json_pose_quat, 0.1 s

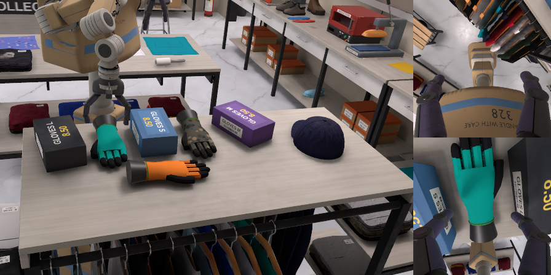R 408 -477 91, -4 -4 -100, -81 -58 5, 100, tips 0 -59 146, 0 58 146. L 285 -6 277, 0 0 -100, 0 -100 0, 126, tips 0 75 146, 0 -74 147. Camera 1145 -1428 747, -33 80 -50, 89 44 10
{"right": {"position": [0.408, -0.477, 0.091], "rotation": [0.025, 0.890, -0.456, -0.009], "gripper": 0.100, "thumb": [0.000, -0.059, 0.146], "index": [0.000, 0.058, 0.146]}, "left": {"position": [0.285, -0.006, 0.277], "rotation": [0.001, -1.000, 0.000, 0.001], "gripper": 0.126, "thumb": [0.000, 0.075, 0.146], "index": [0.000, -0.074, 0.147]}}

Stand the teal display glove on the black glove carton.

{"right": {"position": [0.409, -0.481, 0.081], "rotation": [0.037, 0.919, -0.392, -0.014]}, "left": {"position": [0.285, -0.007, 0.277]}}
